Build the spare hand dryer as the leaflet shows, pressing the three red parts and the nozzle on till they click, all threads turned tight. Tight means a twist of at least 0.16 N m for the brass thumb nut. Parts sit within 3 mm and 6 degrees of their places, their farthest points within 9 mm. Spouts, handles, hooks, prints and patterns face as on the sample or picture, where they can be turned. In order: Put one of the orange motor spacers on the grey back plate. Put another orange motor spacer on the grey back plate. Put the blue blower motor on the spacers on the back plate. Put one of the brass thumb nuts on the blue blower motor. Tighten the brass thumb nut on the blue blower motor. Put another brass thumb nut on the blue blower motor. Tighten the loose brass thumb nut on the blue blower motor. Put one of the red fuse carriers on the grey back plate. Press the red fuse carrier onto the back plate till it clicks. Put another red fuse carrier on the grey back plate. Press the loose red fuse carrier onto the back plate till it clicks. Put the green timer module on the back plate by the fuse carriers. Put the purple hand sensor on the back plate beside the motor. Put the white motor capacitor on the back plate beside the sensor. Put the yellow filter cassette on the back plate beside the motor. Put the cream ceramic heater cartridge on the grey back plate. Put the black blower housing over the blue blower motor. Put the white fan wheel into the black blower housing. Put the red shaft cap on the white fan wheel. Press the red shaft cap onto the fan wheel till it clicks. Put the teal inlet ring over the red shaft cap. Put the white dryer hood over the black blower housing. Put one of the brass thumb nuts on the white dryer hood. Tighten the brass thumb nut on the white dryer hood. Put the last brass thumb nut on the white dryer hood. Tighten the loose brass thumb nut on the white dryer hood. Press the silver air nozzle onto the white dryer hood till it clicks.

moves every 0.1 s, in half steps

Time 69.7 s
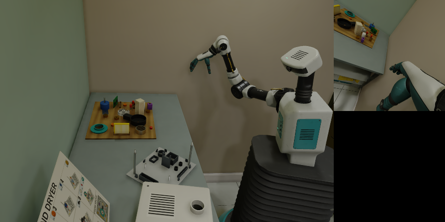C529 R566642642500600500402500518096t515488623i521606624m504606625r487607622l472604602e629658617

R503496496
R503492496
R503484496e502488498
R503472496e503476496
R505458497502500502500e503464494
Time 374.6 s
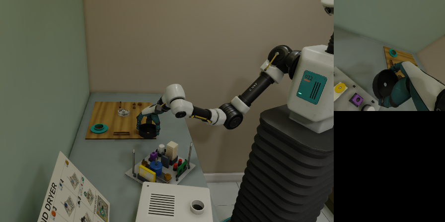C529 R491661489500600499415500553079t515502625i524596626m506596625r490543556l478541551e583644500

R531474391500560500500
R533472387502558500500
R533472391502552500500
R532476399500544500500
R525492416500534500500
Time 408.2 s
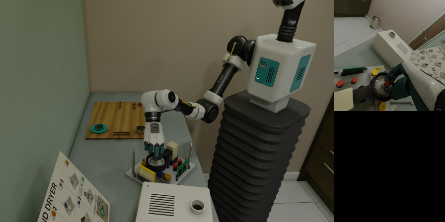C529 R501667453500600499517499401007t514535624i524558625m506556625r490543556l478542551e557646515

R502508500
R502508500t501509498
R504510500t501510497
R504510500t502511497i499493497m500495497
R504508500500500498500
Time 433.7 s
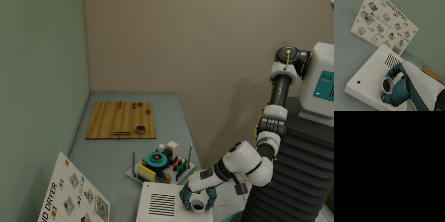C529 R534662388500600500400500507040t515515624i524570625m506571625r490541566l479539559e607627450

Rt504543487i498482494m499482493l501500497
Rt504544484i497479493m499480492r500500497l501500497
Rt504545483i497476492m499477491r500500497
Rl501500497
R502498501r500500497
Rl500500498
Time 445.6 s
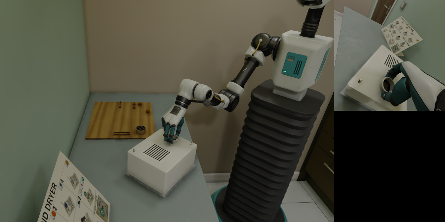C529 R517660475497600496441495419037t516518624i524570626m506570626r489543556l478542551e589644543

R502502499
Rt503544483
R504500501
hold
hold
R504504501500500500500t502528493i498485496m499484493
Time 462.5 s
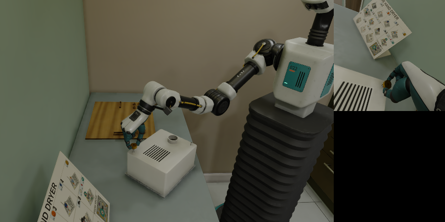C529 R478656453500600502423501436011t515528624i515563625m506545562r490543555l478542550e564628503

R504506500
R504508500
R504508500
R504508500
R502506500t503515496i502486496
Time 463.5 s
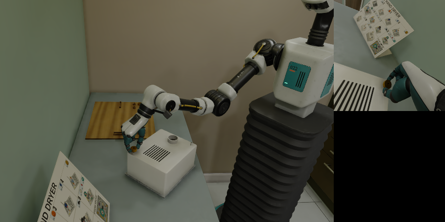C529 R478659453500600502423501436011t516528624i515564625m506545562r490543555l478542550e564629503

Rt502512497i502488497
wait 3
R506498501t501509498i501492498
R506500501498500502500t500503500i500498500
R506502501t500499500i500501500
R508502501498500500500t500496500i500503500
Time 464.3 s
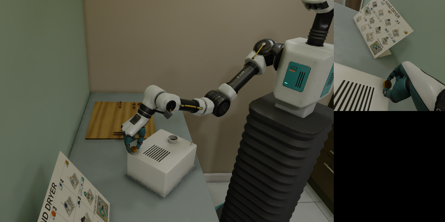C529 R478659453499600501423500436013t515527624i515565626m506545562r490543555l478542550e565630504

R513502493t500494500i500506500m500500501
R519498488t500493500i500509499m500500502r500499502l500499501
R529496489t500496500m500498507r500498506l500499504
R534496497i500503500m500498507r500498504l501498507
R525496508m500500506r500498507l501498506
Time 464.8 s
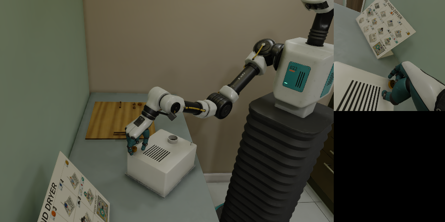C529 R483660451500600500423500436023t515521624i515574625m506544568r490541560l478541554e568633504

R511496515m500500505l500500502
R495494514m500500504r500499505l500500502
R487496509r500500502
R481496510l501499503
R483498514i499498499r500500501l501500501
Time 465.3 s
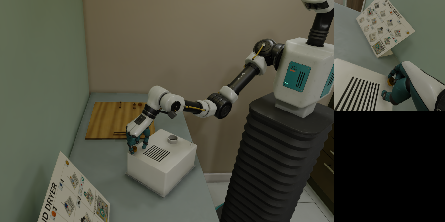C529 R482660453500600500423500436024t515520624i516575626m506544574r490540566l478540559e567633505

R486496519l501500501
R492496521
R498496522i500496499
R506496521
R512496519i500495500
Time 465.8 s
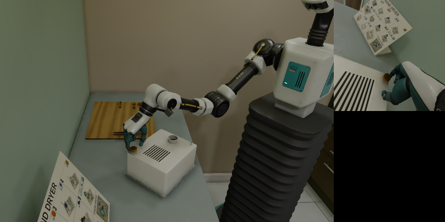C529 R479660458500600500423500436024t515520624i514576625m506544574r490540566l479540560e566633509

R514496517
R506496517i501494500
R495496512
R483496492i501496499
R477496468i500501500
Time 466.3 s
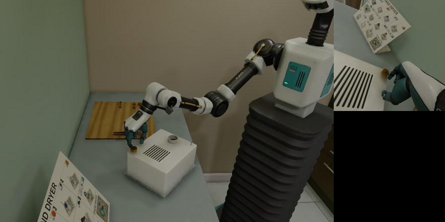C529 R479660461500600500423500436021t515520624i515570625m507544574r490540566l479540560e565634511

R491496451i500503500
R513496447
R538496463
R550494481
R538496504
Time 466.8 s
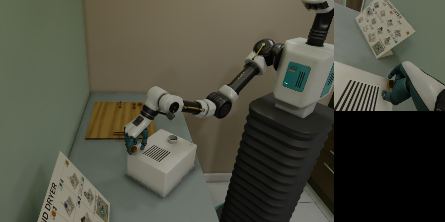C529 R482660451500600500423500436023t515520624i515573625m507544574r490540566l479540560e568632504

R515496515
R495496516
R485498509
R481496508500500500500
R481498514
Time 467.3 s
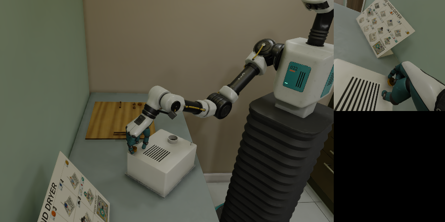C529 R482660453500600500423500436024t515520624i516575625m507544574r490540566l479540560e567633506

R486496519i499498500
R492496521
R500496522
R506496523i500496500
R512496519i500495500
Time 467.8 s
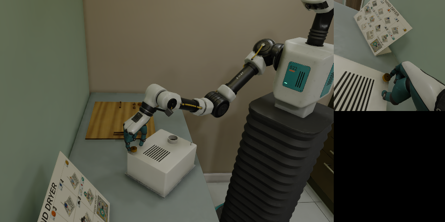C529 R479660458500600500423500436024t515520624i514576625m507544574r490540566l479540560e566633509

R514496517i500494500
R507496515
R495496512i501494500
R483496492
R477496470i501501500
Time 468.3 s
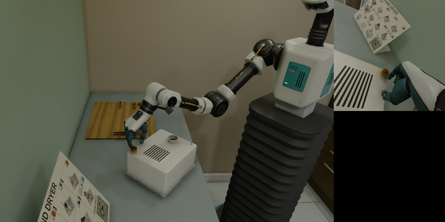C529 R479660461500600500423500436021t515520624i515570626m507544574r490540566l479540560e565634511

R491496449i500503500
R509496447
R515494465
hold
hold
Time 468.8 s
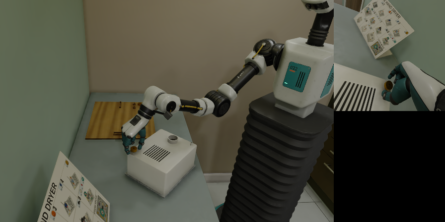C529 R478660452500600500423500436023t515520624i515573626m507544574r490540566l479540560e565630504

hold
hold
R525498494
R543496492
R540498502
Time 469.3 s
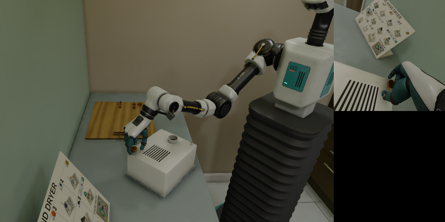C529 R482660451500600500423500436023t515520624i515573626m507544574r490540566l479540560e568632504

R517494514
R495496516
R485498511
R481498510
R481498514
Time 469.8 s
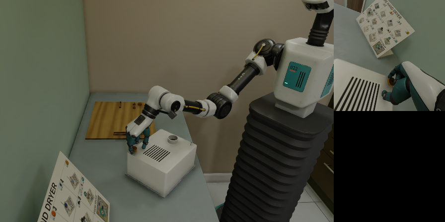C529 R482660453500600500423500436024t515520624i515575626m507544574r490540566l479540560e567633506

R486496519
R492496521i500497499
R500496522
R506496521i500496499
R512494519
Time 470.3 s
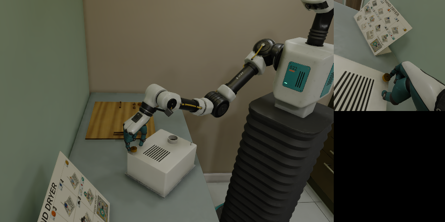C529 R479660458500600500423500436024t515520624i515576625m507544574r490540566l479540560e566633509

R514494517i500495499
R506496517i501495499
R495496512i501495499
R483496492i501497500
R477496468i500501501
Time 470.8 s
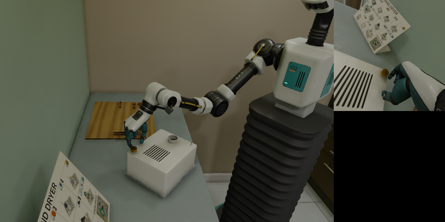C529 R479660461500600500423500436022t515520624i515571624m507544574r490540566l479540560e565634511

R491496449i500502501
R513496447
R538496461
R550496483
R538496504
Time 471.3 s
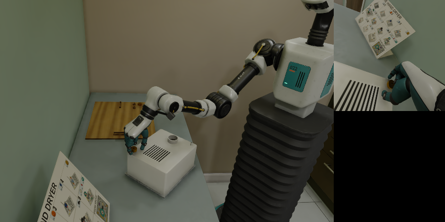C529 R482660451500600500423500436023t515520624i515573625m507544574r490540566l479540560e568632504

R515496515
R493496515
R485498509
R481498508i499500500
R483498514
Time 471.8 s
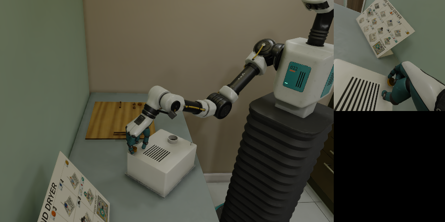C529 R482660453500600500423500436023t515520624i516574626m507544574r490540566l479540560e567633506

R486496519
R492496521i499498500
R498496522
R506496523i500496499
R512496521
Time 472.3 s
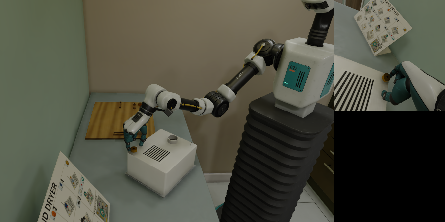C529 R479660458500600500423500436024t515520624i514576626m507544574r490540566l479540560e566633509

R514496517i500495499
R506496517
R495496512i501495500
R483496492i501497500
R477494468i501501500
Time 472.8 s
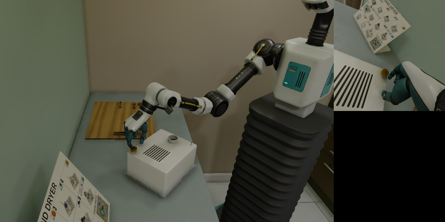C529 R479660461500600500423500436022t515520624i515571625m507544574r490540566l479540560e565634511

R490494453
R510496455
R517496471
hold
hold
